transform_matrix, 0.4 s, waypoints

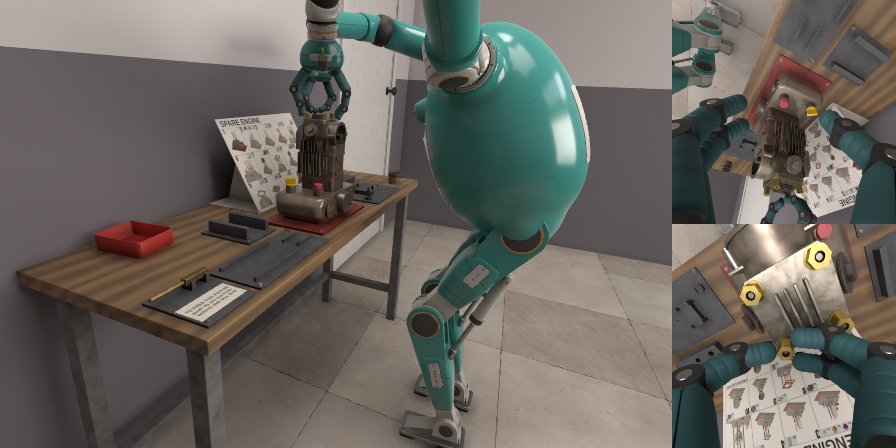R 460 81 976, 0 0 -100, 43 90 0, 11, tips 0 -15 130, 12 13 131, -12 14 131. L 327 326 1003, 11 -24 -97, 91 42 0, 63, tips 0 41 145, 12 -39 147, -12 -39 147. Base. Camera -89 1158 1063, 38 -86 -33, -91 -42 4
right matrix: -0.905 0.426 0.004 0.460 0.426 0.905 0.002 0.081 -0.002 0.004 -1.000 0.976; gripper: 0.011; thumb: 0.000 -0.015 0.130; index: 0.012 0.013 0.131; middle: -0.012 0.014 0.131
left matrix: -0.405 0.907 0.112 0.327 0.876 0.420 -0.236 0.326 -0.261 0.003 -0.965 1.003; gripper: 0.063; thumb: 0.000 0.041 0.145; index: 0.012 -0.039 0.147; middle: -0.012 -0.039 0.147
base: 0.000 0.000 0.000

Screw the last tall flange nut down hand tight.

right matrix: -0.858 -0.514 0.002 0.462 -0.514 0.858 0.000 0.077 -0.002 -0.001 -1.000 0.975; gripper: 0.010; thumb: 0.000 -0.014 0.130; index: 0.012 0.012 0.130; middle: -0.012 0.013 0.130
left matrix: -0.403 0.908 0.115 0.327 0.876 0.419 -0.238 0.325 -0.264 0.005 -0.964 1.002; index: 0.012 -0.040 0.147
